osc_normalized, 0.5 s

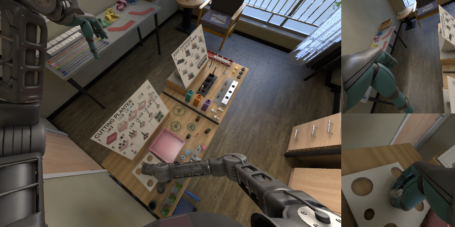R 204 138 22, 0 0 -100, 32 95 0, 20, tips 15 29 124, 24 63 125, 6 64 125, -10 41 63. L 679 186 600, 0 0 -100, -98 18 0, 96, tips 15 12 123, 21 -106 124, 4 -106 125, -13 -107 122. Base. Head -10 66. Camera 219 -10 893, 40 -7 -91, -17 -99 0

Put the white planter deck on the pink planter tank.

[0.075, -0.070, 0.451, 0.001, 0.000, 0.023, 0.92, 0.000, 0.000, 0.000, 0.004, -0.011, -0.002, 0.000, 0.000, -0.007, 0.000, 0.001, -0.026, 0.000, 0.000, 0.000, 0.000, 0.000, 0.000, -1.00, 0.000, 0.000, 0.000, 0.000, 0.000, 0.000, 0.000, 0.000, 0.000, 0.000, 0.000, 0.000, 0.000, 0.000, 0.000, 0.000, 0.000]
